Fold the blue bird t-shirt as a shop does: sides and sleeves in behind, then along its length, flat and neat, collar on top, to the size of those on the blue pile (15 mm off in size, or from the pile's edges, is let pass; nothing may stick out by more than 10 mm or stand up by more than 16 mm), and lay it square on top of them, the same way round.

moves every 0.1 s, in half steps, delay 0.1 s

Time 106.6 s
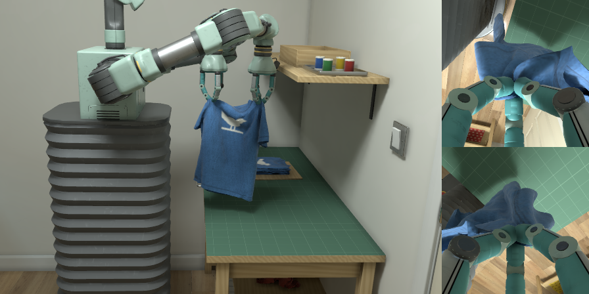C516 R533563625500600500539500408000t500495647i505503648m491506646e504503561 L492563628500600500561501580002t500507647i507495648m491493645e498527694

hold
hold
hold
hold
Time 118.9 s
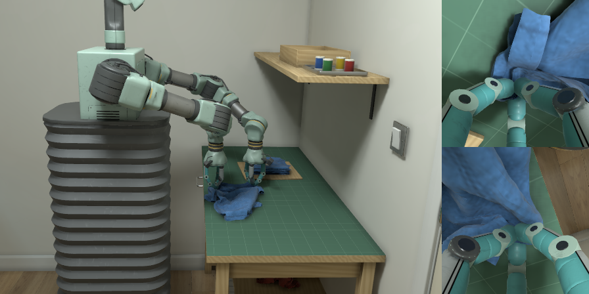C516 R495659669500600500436500577000t500495647i506502648m492506646e494575603 L535659678500600500466500406002t500507647i505494647m489495646e485567717

R498498498
hold
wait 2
R499496496
R501496494
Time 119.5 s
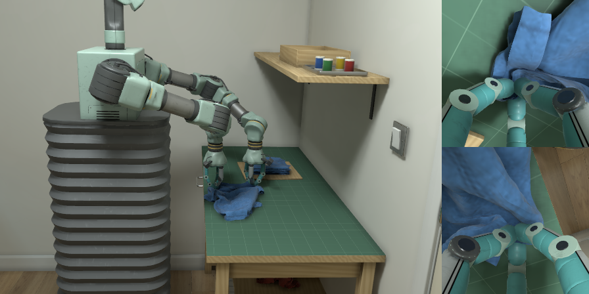C516 R495660669501600500436501577000t500495647i506502648m492506646e494575603 L535659678500600500466500406002t500507647i505494647m489495646e485567717

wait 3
R498498498
hold
hold
R494490497 L497492495500502500500
R491480495502500502500 L493484493
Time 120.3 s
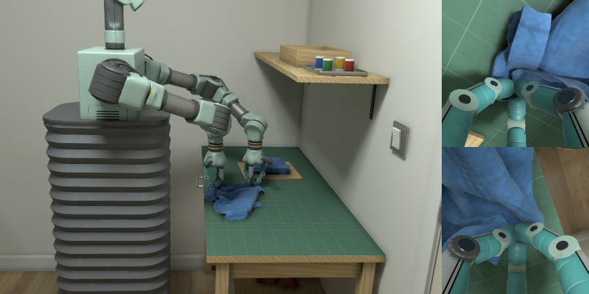C516 R495660669501600500436501577000t500495647i506502648m492506646e495575603 L535659678500600500465500406002t500507647i505494647m489495646e485567717

R489464494 L491468491
R486448496 L489452490500502500500
R482432496500502500500 L487432492
R482418498 L483418492
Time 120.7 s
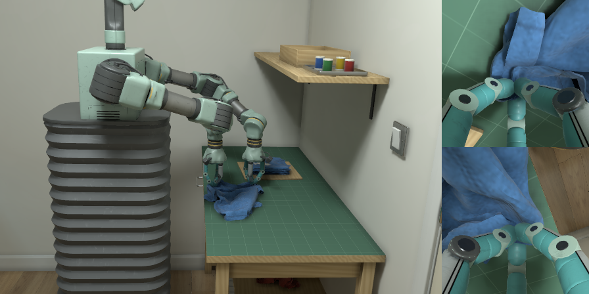C516 R494654668500600500436500577000t500495647i506502648m492506646e497570601 L534654677500600500464500407002t500507647i505494647m489495646e485562719

R480410495500504500500 L483408494500502500500
R482406496 L483404492500504500500
R484404496 L485404494
R486404496500502502500 L485404494
